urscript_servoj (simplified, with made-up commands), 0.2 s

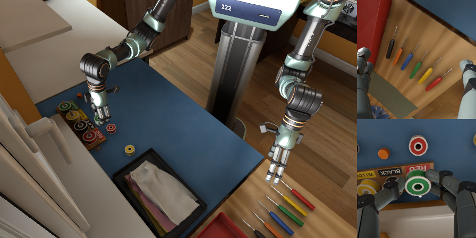R joints 21 24 84 19 -98 -63, 544 -411 103, 12 -7 -99, 51 86 0, 28, tips 0 -23 145, 12 21 146, -12 25 147. L joints 10 0 113 0 -99 0, 534 235 165, 40 0 -92, -92 0 -40, 126, tips 0 75 145, 12 -74 147, -12 -74 147. Torso joints 734. Base. Camera 1006 56 837, -61 -19 -77, -36 93 5
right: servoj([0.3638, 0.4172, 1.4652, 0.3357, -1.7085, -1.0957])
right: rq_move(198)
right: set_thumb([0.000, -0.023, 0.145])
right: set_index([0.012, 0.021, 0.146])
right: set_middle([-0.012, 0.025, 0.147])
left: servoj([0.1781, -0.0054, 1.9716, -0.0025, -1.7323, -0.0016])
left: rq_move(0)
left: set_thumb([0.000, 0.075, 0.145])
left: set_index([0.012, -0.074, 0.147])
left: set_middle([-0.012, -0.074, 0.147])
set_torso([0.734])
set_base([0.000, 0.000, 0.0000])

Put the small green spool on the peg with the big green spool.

right: servoj([0.3258, 0.5155, 1.4701, 0.4190, -1.6897, -0.9726])
right: rq_move(228)
right: set_thumb([0.000, -0.012, 0.142])
right: set_index([0.012, 0.015, 0.145])
right: set_middle([-0.012, 0.014, 0.144])
left: servoj([0.1785, -0.0057, 1.9704, -0.0033, -1.7316, -0.0017])
left: set_index([0.012, -0.073, 0.146])
set_base([0.000, 0.000, -0.0002])
